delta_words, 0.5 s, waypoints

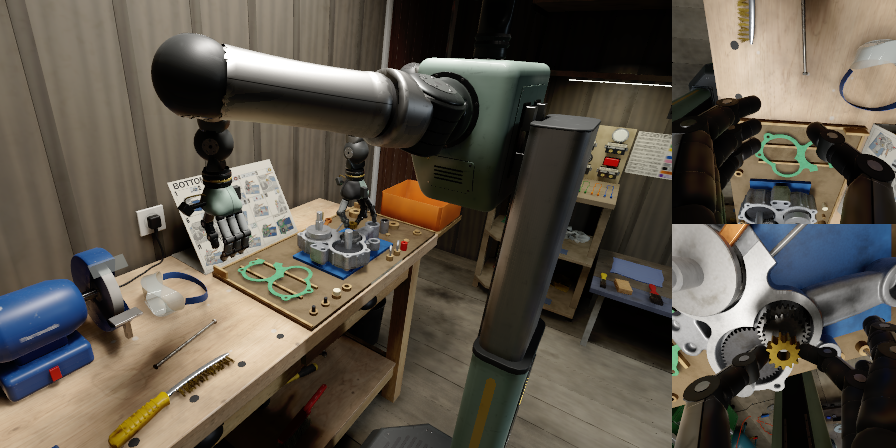R 74 489 1136, 1 100 0, 79 -1 61, 26, tips 0 -23 145, 23 78 145, 0 20 146, -23 78 145. L -237 400 761, 1 100 0, -79 1 61, 42, tips 0 31 144, 23 -30 146, 0 -29 146, -23 -29 146. Base. Camera 632, 2 40 92, 100 -4 0

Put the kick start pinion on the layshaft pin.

R down 12 close 14t500511496i500500500m500484494r500501500 L right 0 tipaway 0 open 1t500501500i500500500m500500500r500500500 B500500500
